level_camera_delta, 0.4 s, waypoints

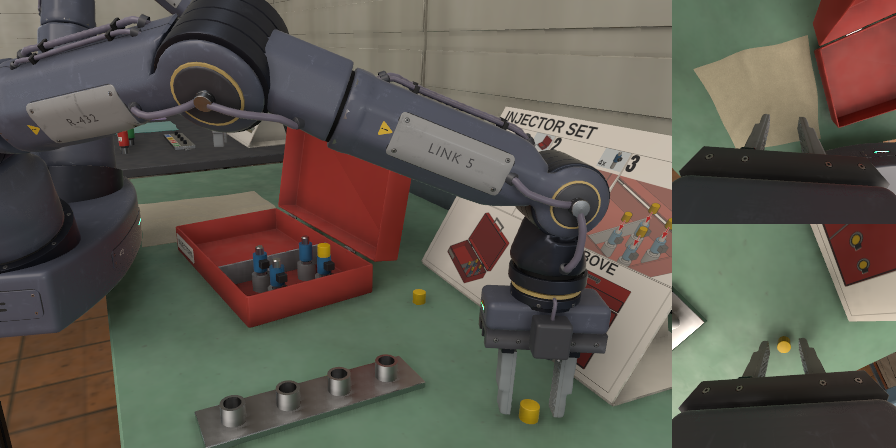R 197 360 472, 0 100 0, 99 0 -11, 42. L -243 200 1125, -1 100 0, 7 0 -100, 40. Base. Camera 382, 0 33 94, 100 1 0

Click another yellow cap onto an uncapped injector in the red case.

R500506500500500500468 L500500500 B500500500
